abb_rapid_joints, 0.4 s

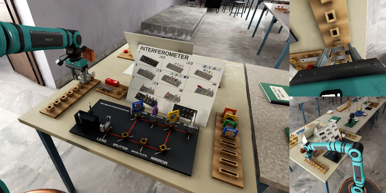R joints -28 6 102 0 71 14, 632 301 71, 0 0 -100, -24 97 0, 61. Base. Camera 200 -468 580, 64 47 -61, 61 -79 3
MoveAbsJ [-27.9,6.0,102.3,-0.2,71.3,14.2], vmax, fine, tool0;
g_MoveTo 61.3;
Set_base [0.0,0.0,0.0];

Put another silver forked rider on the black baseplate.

MoveAbsJ [-23.9,2.7,101.5,-0.2,75.5,5.9], vmax, fine, tool0;
g_MoveTo 51.4;
